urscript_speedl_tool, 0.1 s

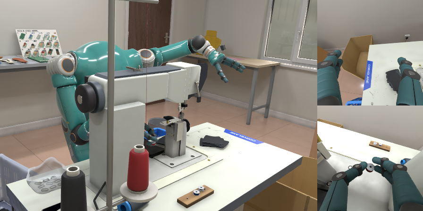R 3 459 1082, 72 51 -47, -45 -17 -87, 13, tips 0 -15 145, 12 13 146, -12 16 146. L 371 255 1446, 71 55 -44, -65 27 -71, 126, tips 0 75 145, 12 -74 147, -12 -74 147. Base. Camera 586, 2 29 96, 100 -6 0

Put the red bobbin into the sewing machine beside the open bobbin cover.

speedl(in_tool([-0.031, -0.125, -0.179, -0.38, -0.46, -0.01]), a=5) # right
rq_move(255) # right
set_thumb([0.000, 0.000, 0.000]) # right
set_index([0.000, 0.000, 0.000]) # right
set_middle([0.000, 0.000, 0.000]) # right
speedl(in_tool([0.000, 0.000, 0.000, 0.00, 0.00, 0.00]), a=5) # left
rq_move(0) # left
set_thumb([0.000, 0.000, 0.000]) # left
set_index([0.000, 0.000, 0.000]) # left
set_middle([0.000, 0.000, 0.000]) # left
set_base([0.000, 0.000, 0.00])
